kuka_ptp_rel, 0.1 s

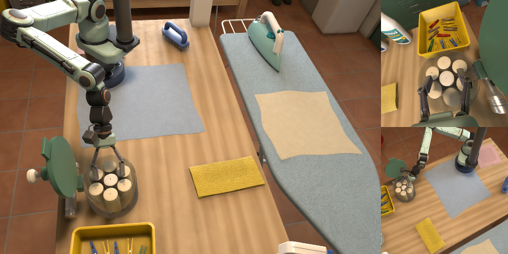R joints -5 69 77 103 54 -20 154, 351 382 1017, 46 48 -74, 71 -71 -2, 55. Camera 582 721 1741, -54 -28 -80, -56 83 9

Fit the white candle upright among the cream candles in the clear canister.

PTP_REL {A1 0.79, A2 -1.82, A3 2.56, A4 2.08, A5 2.23, A6 1.33, A7 2.24}
GRIP(90.0)
